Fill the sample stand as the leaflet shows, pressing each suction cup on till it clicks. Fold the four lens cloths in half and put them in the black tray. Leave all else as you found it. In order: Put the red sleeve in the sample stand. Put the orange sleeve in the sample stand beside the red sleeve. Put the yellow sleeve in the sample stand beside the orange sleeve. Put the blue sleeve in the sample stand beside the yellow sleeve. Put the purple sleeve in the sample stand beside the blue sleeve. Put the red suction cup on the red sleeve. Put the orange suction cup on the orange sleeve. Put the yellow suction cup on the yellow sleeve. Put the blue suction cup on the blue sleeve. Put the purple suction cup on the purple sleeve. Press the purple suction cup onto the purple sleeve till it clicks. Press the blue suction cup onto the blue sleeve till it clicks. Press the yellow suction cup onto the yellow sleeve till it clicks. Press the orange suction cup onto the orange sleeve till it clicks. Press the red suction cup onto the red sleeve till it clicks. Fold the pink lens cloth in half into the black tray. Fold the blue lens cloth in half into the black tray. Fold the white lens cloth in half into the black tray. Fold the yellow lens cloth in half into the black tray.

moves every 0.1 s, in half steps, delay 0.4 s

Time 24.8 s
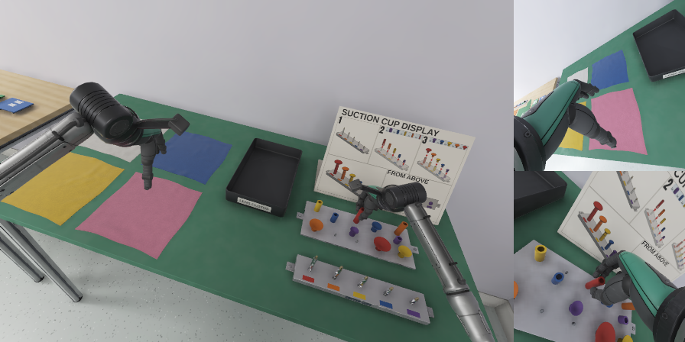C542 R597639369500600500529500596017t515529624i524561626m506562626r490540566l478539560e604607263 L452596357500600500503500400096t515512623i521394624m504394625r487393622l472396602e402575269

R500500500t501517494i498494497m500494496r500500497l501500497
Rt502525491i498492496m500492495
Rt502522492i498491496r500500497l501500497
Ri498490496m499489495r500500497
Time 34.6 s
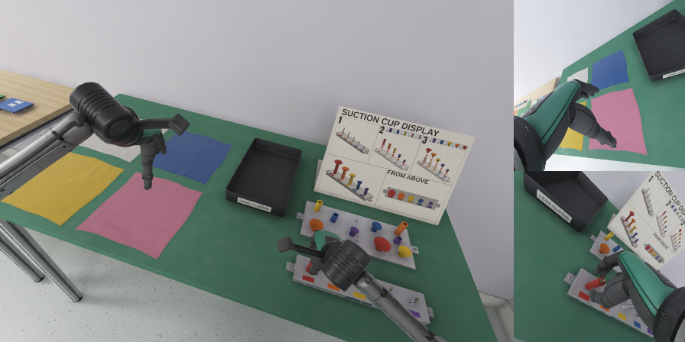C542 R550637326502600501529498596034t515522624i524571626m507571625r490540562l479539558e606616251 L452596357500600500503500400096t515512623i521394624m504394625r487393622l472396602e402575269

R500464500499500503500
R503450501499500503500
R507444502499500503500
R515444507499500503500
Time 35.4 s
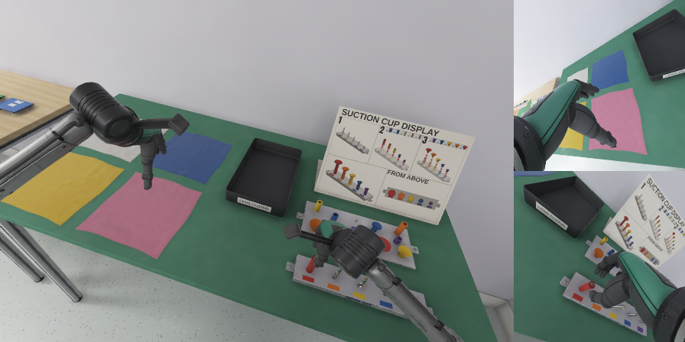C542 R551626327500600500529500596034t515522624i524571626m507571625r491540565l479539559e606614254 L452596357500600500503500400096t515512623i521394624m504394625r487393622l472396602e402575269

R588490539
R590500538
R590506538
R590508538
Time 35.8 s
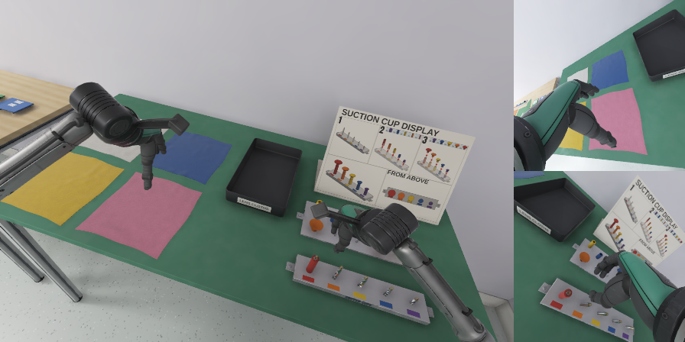C542 R564619333500600500529500596034t515522624i524571626m507571625r491540565l479539559e609609254 L452596357500600500503500400096t515512623i521394624m504394625r487393622l472396602e402575269

R590510538
R590510538
R590510538
R590510540
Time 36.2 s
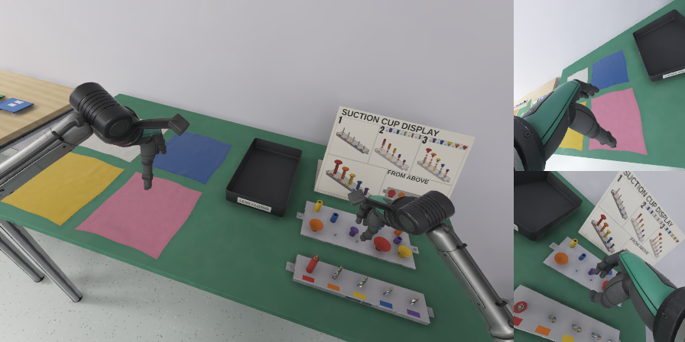C542 R582619341500600500529501596034t515522624i524571626m507571625r491540565l479539559e615605250 L452596357500600500503500400096t515512623i521394624m504394625r487393622l472396602e402575269

R590510540
R588512539
R580514535
R573520532
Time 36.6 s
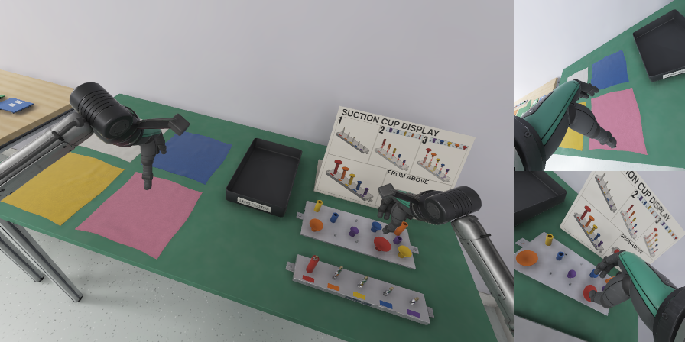C542 R601621349499600499529501596034t515522624i524571626m507571625r491540565l479539559e618602248 L452596357500600500503500400096t515512623i521394624m504394625r487393622l472396602e402575269

R557530524
R541536520
R524532513
R513520508
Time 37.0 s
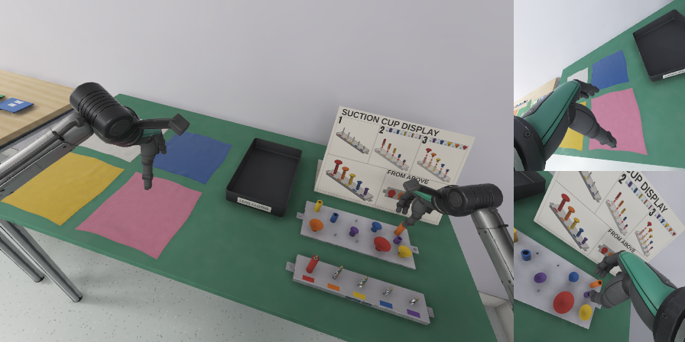C542 R619624356499600500529501596034t515522624i524571626m507571625r491540565l479539559e617601251 L452596357500600500503500400096t515512623i521394624m504394625r487393622l472396602e402575269

R508508504
hold
hold
hold
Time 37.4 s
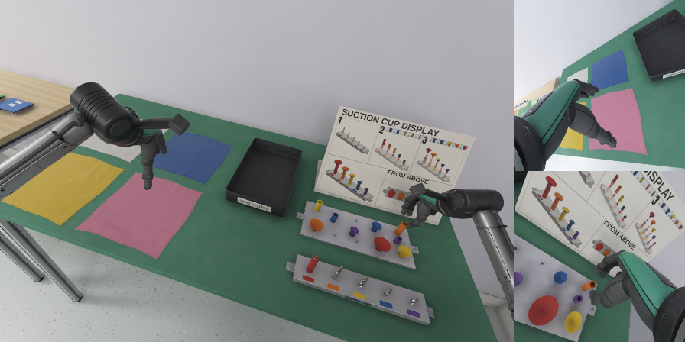C542 R627631360499600500529501596034t515522624i524571626m507571625r491540565l479539559e615601254 L452596357500600500503500400096t515512623i521394624m504394625r487393622l472396602e402575269

R500504500
R500510500
R501520502
R503528501499500498500
R503532501
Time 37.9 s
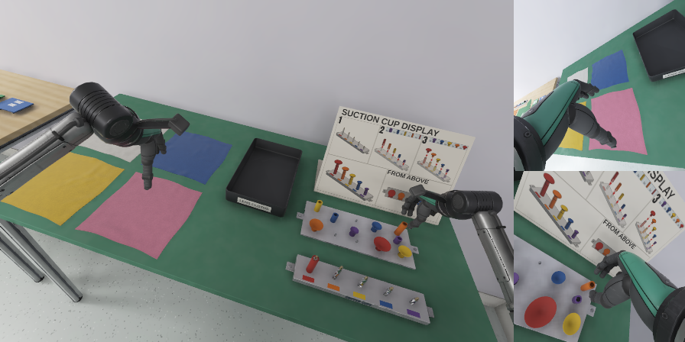C542 R628631360500600500529500596034t515522624i524571626m507571625r491540565l479539559e615601254 L452596357500600500503500400096t515512623i521394624m504394625r487393622l472396602e402575269

R500532500
R500524500
R500514500
R500506500
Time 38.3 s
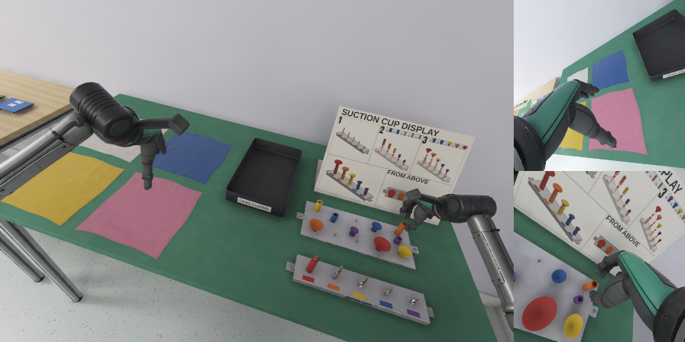C542 R628636360500600500529500596034t515522624i524571626m507571625r491540565l479539559e614602254 L452596357500600500503500400096t515512623i521394624m504394625r487393622l472396602e402575269

hold
hold
hold
Rt500505500i500494499m499496500
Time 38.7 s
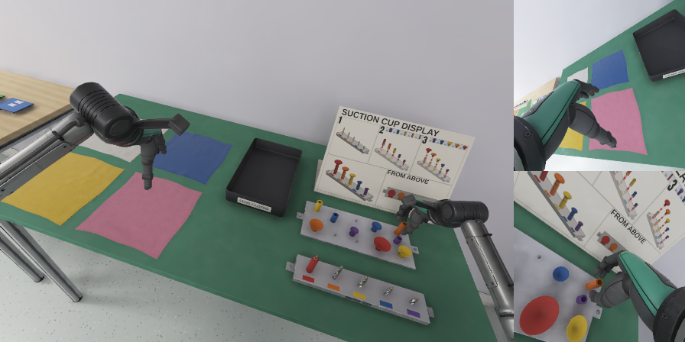C542 R628640360501600500529500596034t515522624i524571626m507571625r491540565l479539559e614604254 L452596357500600500503500400096t515512623i521394624m504394625r487393622l472396602e402575269

hold
Ri499495500m500496500
Rt500504500i499496500m500496500
Rt500504500i500496500m500496500
Rt500504500i500496500m500496500
Rt500504500i500496500m500496500
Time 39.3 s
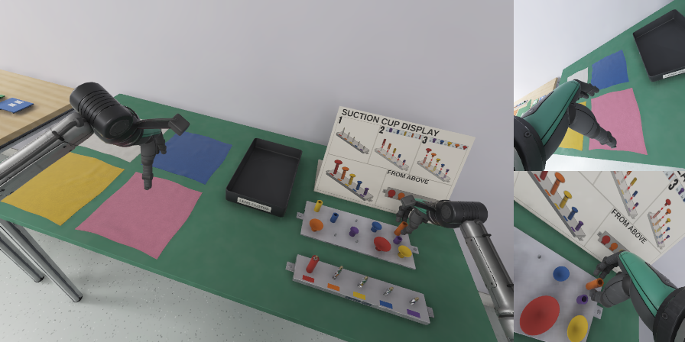C542 R628641360501600500529500596027t515526624i524567625m506568625r491540565l479539559e613604254 L452596357500600500503500400096t515512623i521394624m504394625r487393622l472396602e402575269

Rt500504500i500496500m500496500
Rt500504500i500496500m500496500
Rt500499500i500501500m500495500
Rt500504498i500498499m500499499
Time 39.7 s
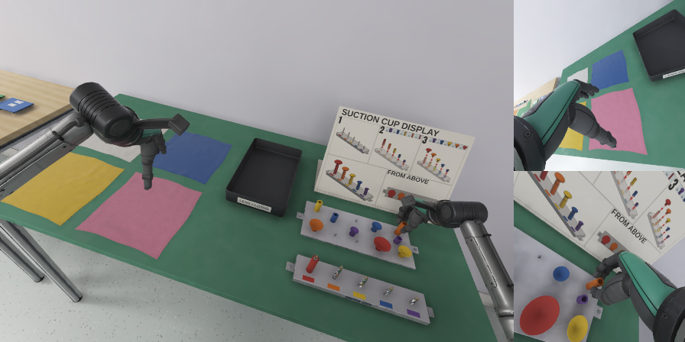C542 R628641360501600500529500596018t515530624i524562625m506564625r491540565l479539559e613604254 L452596357500600500503500400096t515512623i521394624m504394625r487393622l472396602e402575269

Rt501515495i499494497m500495497r499500498l500500498
Rt502520493i498491497m500494496r500500497l500500497
Rt502515495i498493498m500494497r500500497
Rt502516495i498492498m499492497r500500497l501501497
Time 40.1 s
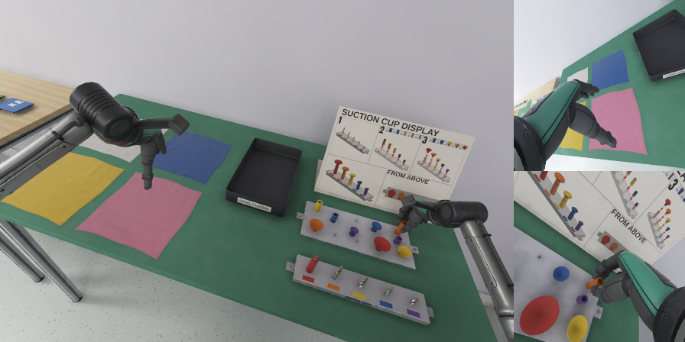C542 R628641360501600500529500596013t515532625i524559626m506559626r491540565l479539559e613604254 L452596357500600500503500400096t515512623i521394624m504394625r487393622l472396602e402575269

Rt502516495m499491496r500500497
Ri499491497r500500497l501501498
Rt502517494r500500497l500500498
Rl500500498
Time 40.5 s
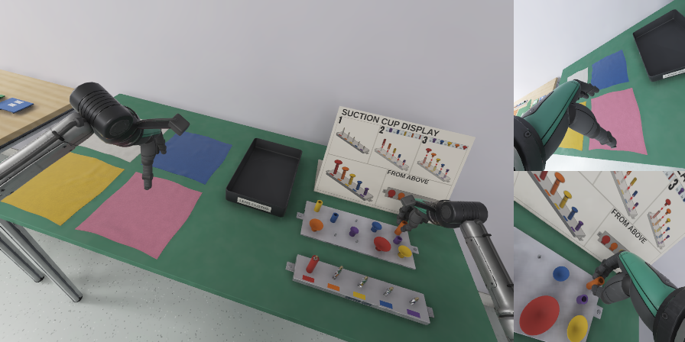C542 R628641360501600500529500596010t515535623i523558625m507560625r490540563l479539557e613604254 L452596357500600500503500400096t515512623i521394624m504394625r487393622l472396602e402575269

R500496500t502518493i498491496m500491496r500501498l500500498
R500490500t502519493l500501498
R501478497t503519493m500490496
R501464497501500502500t503520493i498491497r499501499
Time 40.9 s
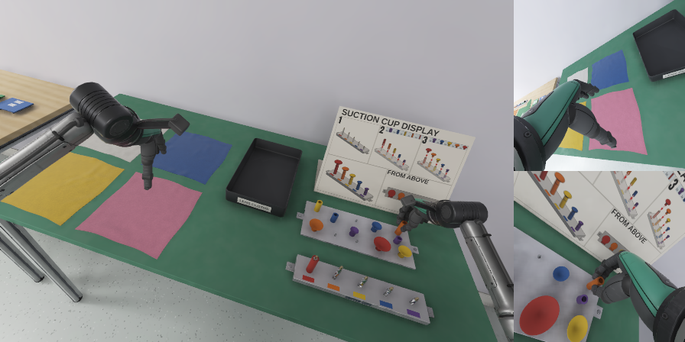C542 R628641360501600500529500596009t515535624i524558625m506560625r490540559l479540554e613604254 L452596357500600500503500400096t515512623i521394624m504394625r487393622l472396602e402575269

R497454497l500501499
R486448490i498490497m499489495r499501499
R472444480i498490496r500502499e517484488
R457440468
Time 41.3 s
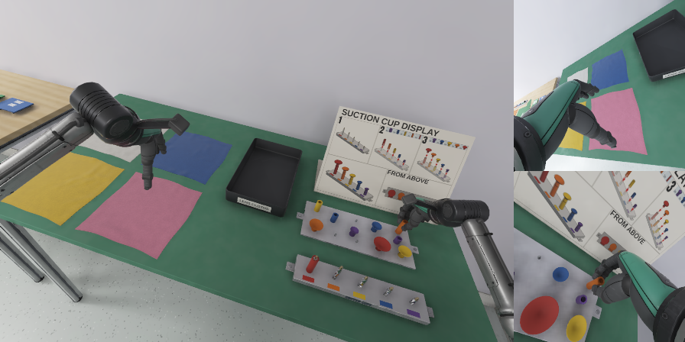C542 R628639360501600500529500596009t514535624i524557625m506560625r491541557l479541552e614603254 L452596357500600500503500400096t515512623i521394624m504394625r487393622l472396602e402575269

R443446459t504522491i497489495m499488494
R433458454
R426474452
R419486452i498489496
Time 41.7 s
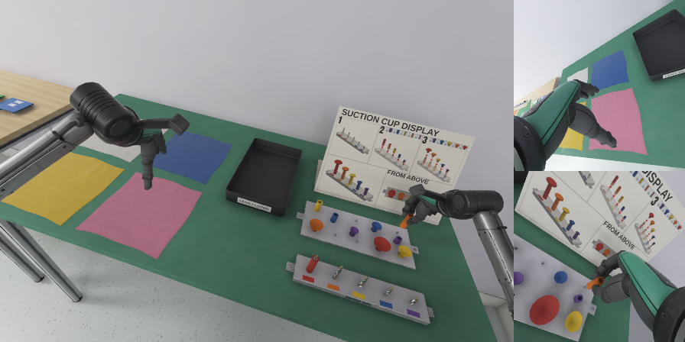C542 R625628358500600500529500596009t514535624i524557625m506560625r490542556l478542551e616601253 L452596357500600500503500400096t515512623i521394624m504394625r487393622l472396602e402575269

R417494451
R415496451
R417494451
R416494449
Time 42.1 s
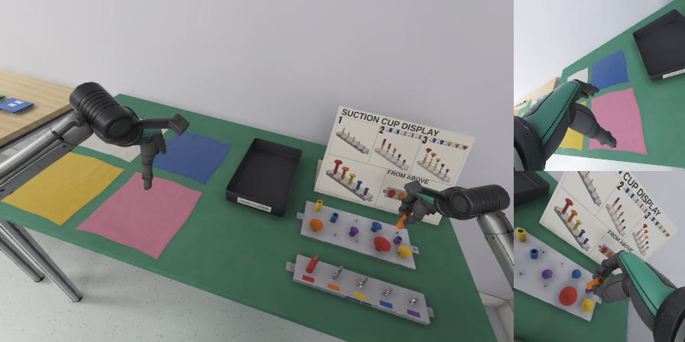C542 R612620350500600501529499596008t514535624i523558625m506559625r490543556l478542551e620600247 L452596357500600500503500400096t515512623i521394624m504394625r487393622l472396602e402575269

R417496451
R417496451
R422500453
R432506458
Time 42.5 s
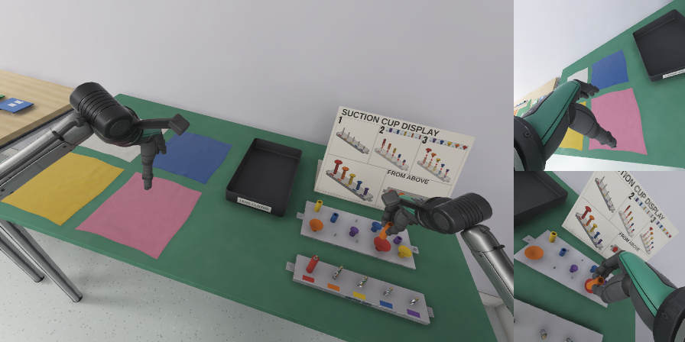C542 R595618340500600501529499596008t515536624i524558625m506559625r490543556l478542551e621601243 L452596357500600500503500400096t515512623i521394624m504394625r487393622l472396602e402575269

R442510463e492510507
R450514467e493508505
R462514471
R474510480
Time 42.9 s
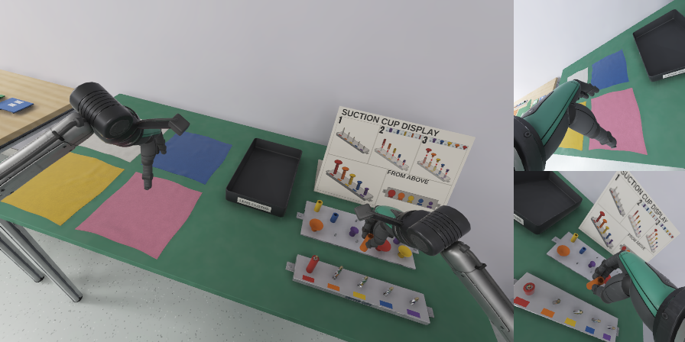C542 R578618330500600501529499596008t515536624i524558625m506559625r490543556l478542551e619603244 L452596357500600500503500400096t515512623i521394624m504394625r487393622l472396602e402575269

R485506488
hold
hold
hold
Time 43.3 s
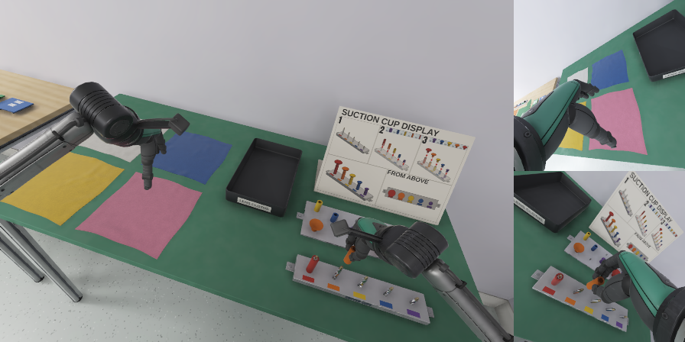C542 R568620323500600500529500596008t515536624i524558625m506559625r490543556l478542551e618605245 L452596357500600500503500400096t515512623i521394624m504394625r487393622l472396602e402575269

R497502497503500501500
R495506493506500500500
R495508491506500500500
R495506493506500500500
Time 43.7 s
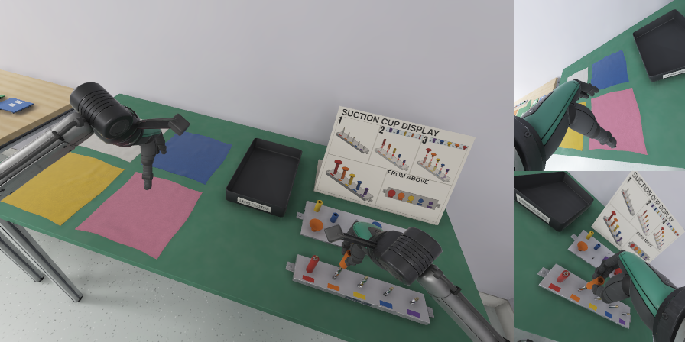C542 R566621322500600500529500596008t515536624i524558625m506559625r490543556l478542551e617606245 L452596357500600500503500400096t515512623i521394624m504394625r487393622l472396602e402575269

R497504497
R499502498
hold
hold
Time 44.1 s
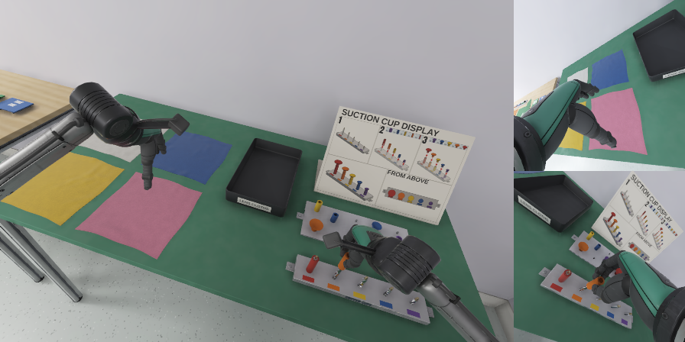C542 R565622321500600504529497596008t515536624i524558625m506559625r490543556l478542551e618606243 L452596357500600500503500400096t515512623i521394624m504394625r487393622l472396602e402575269

Ri498487495
hold
hold
R503498501
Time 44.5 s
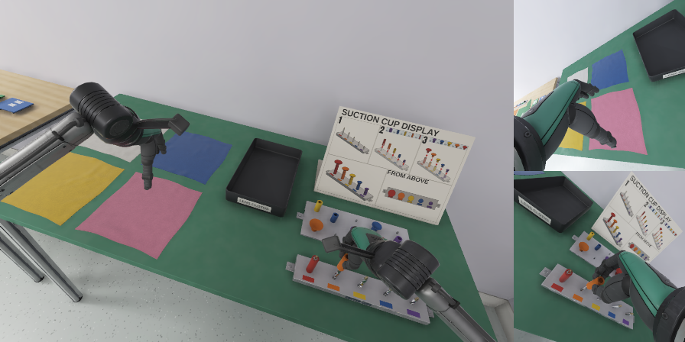C542 R565623320500600505529495596008t515536624i524558625m506559625r490543556l478542551e618606242 L452596357500600500503500400096t515512623i521394624m504394625r487393622l472396602e402575269

R503498501502500499500
R505500502
hold
R503504501
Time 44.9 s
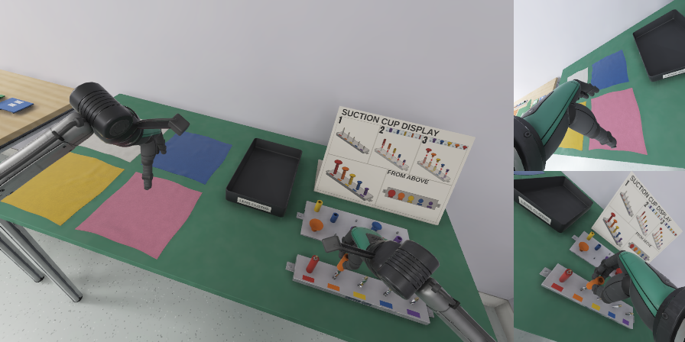C542 R565623320500600505529496596007t514536623i525557625m506559625r490543556l478542551e618606242 L452596357500600500503500400096t515512623i521394624m504394625r487393622l472396602e402575269

R500508500t505521492i496488495
R500512500
R500510500
R502510499
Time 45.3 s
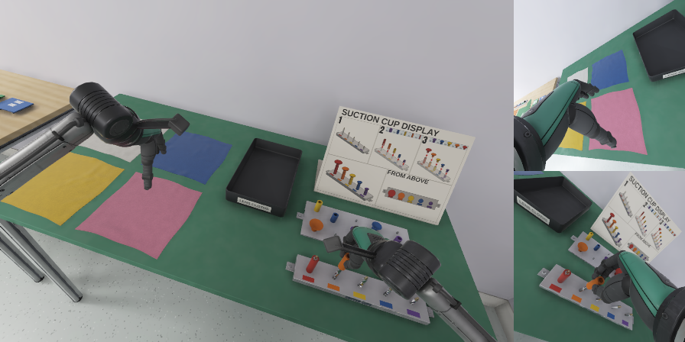C542 R566623321500600506529495596007t514536623i525557625m506559625r490543556l478542551e619606242 L452596357500600500503500400096t515512623i521394624m504394625r487393622l472396602e402575269

R502510499
R500512500
R500512500
R500512500
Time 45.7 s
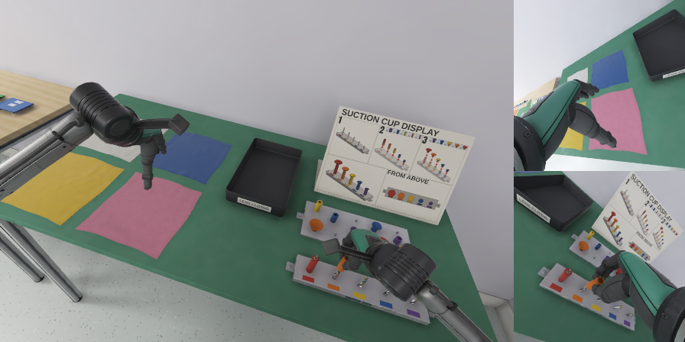C542 R566625321500600505529495596008t515535624i523557625m506559624r490543556l478542551e619607241 L452596357500600500503500400096t515512623i521394624m504394625r487393622l472396602e402575269

R500510500
R500510500
R500512500
R499512498
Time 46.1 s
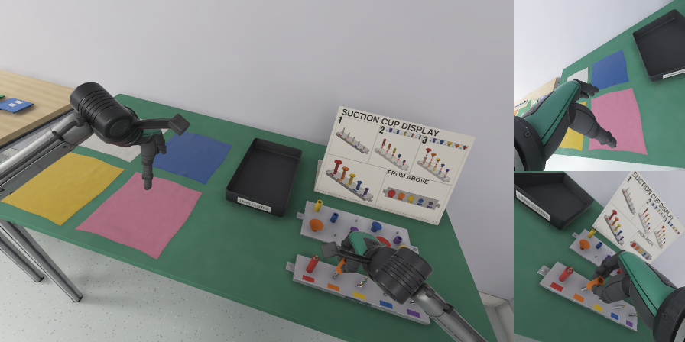C542 R566628321500600506529495596008t515535624i523557625m506559624r490543556l478542551e619607240 L452596357500600500503500400096t515512623i521394624m504394625r487393622l472396602e402575269

R499510498
R500510500
R500512500
R500512500
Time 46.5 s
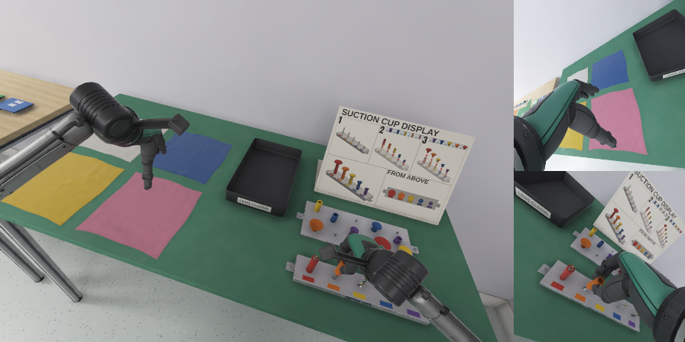C542 R566630321500600505529495596008t515535624i523557625m506559624r490543556l478542551e619607239 L452596357500600500503500400096t515512623i521394624m504394625r487393622l472396602e402575269

R499512498
R499510498
R500510500
R500512500
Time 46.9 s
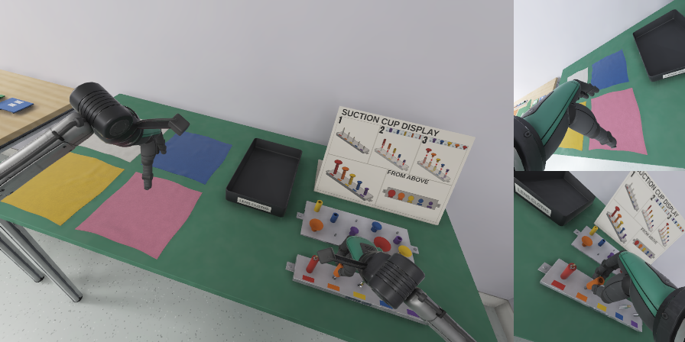C542 R566633321500600505529495596008t515535624i523557625m506559624r490543556l478542551e619608238 L452596357500600500503500400096t515512623i521394624m504394625r487393622l472396602e402575269

R499512498
R499510498
R500510500
R500510500
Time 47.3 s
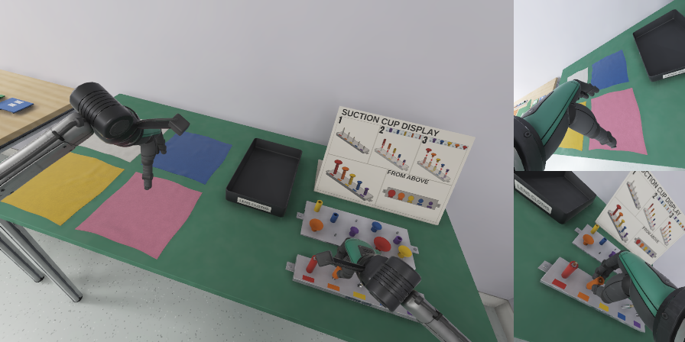C542 R566635321500600505529495596008t515535624i523557625m506559624r490543556l478542551e619608237 L452596357500600500503500400096t515512623i521394624m504394625r487393622l472396602e402575269

R499506498
R499504498
hold
hold
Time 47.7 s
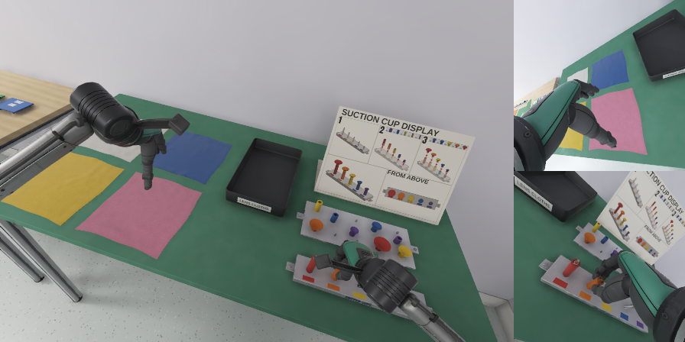C542 R566638321500600505529495596008t515535624i523557625m506559624r490543556l478542551e619609236 L452596357500600500503500400096t515512623i521394624m504394625r487393622l472396602e402575269

Rt504518494i498489496m500491496
Rt502508498i499495499m500496499
Rt500499500i500501500m500501500
Rt500499500
Rt500498499i500501499m500501499
R500500500t500498500i500502500m500501500
Rt500495500i500505500m500504500
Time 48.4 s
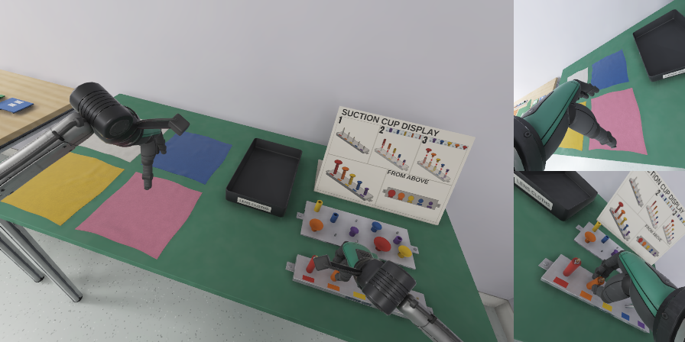C542 R566638321500600506529495596009t515535624i524558625m506559625r490543556l478542551e619609236 L452596357500600500503500400096t515512623i521394624m504394625r487393622l472396602e402575269

Rt500490500i500512500m500511500r500499502l500499501
Rt501491500i500510500m500511500r500498506l501498505
Ri500506500m501505500r500499504l500499504
Rr500499506l501499506
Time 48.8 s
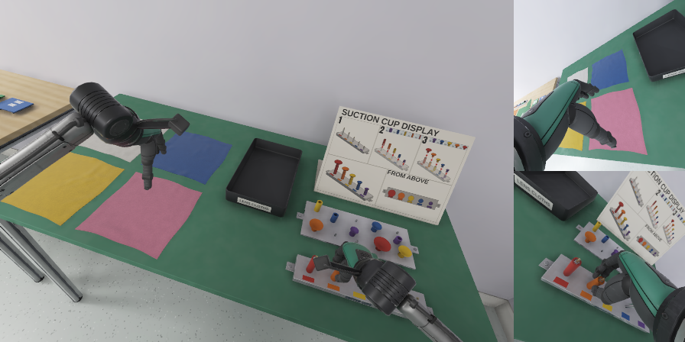C542 R566638321500600505529495596013t514533624i524560625m506562625r490543556l478542551e619609236 L452596357500600500503500400096t515512623i521394624m504394625r487393622l472396602e402575269

Rr500499505
Rr500498503l501499504
Rr500500502l500500502
Rr500500501l500500501
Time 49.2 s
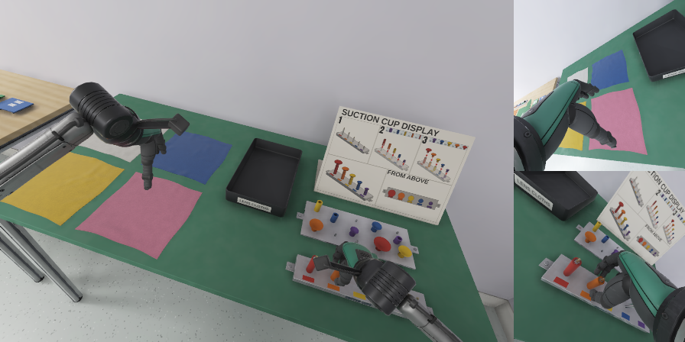C542 R566638321500600505529495596034t515523624i524571625m506572625r490542560l478540554e619609236 L452596357500600500503500400096t515512623i521394624m504394625r487393622l472396602e402575269

hold
R500492500
R500484500
R500468500
R500454500
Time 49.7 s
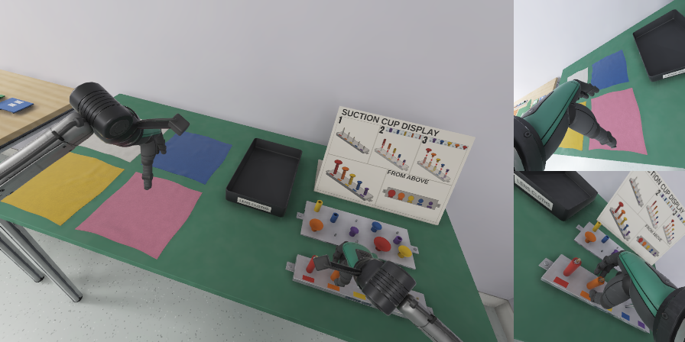C542 R566638321500600506529495596034t515522624i524571625m507571625r490540565l479539560e619609236 L452596357500600500503500400096t515512623i521394624m504394625r487393622l472396602e402575269

R501446510
R501448527
R502458552
R501472576497500499500
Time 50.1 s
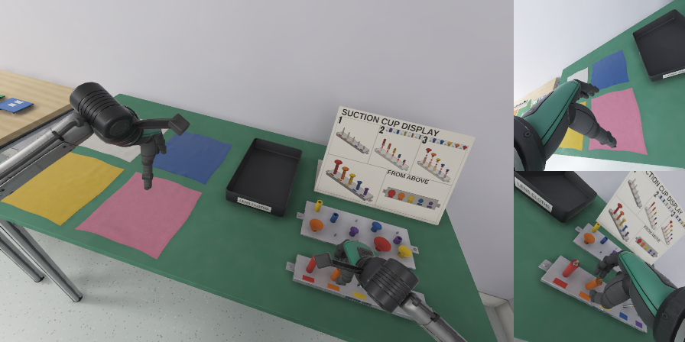C542 R566635321500600505529495596034t515522624i524571625m507571625r490540566l479539560e619608237 L452596357500600500503500400096t515512623i521394624m504394625r487393622l472396602e402575269

R500488591496500499500
R500500596
R500508597498502501500
R503512599
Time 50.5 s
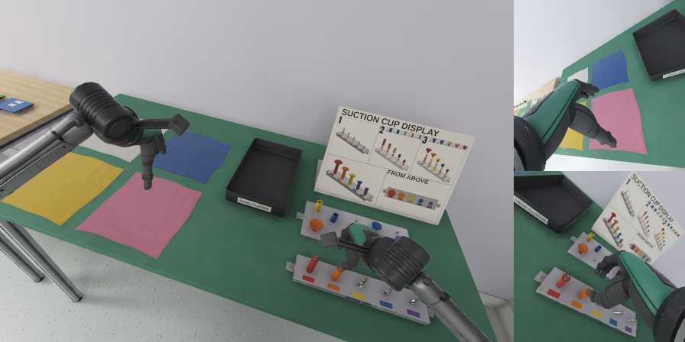C542 R566625327500600505529495596034t515522624i524571625m507571625r490540566l479539560e616608244 L452596356500600500503500400096t515512623i521394624m504394625r487393622l472396602e402575269

R501514599500500500500
R501516599500500500500
R502516595500500500500
R501518589e453476546
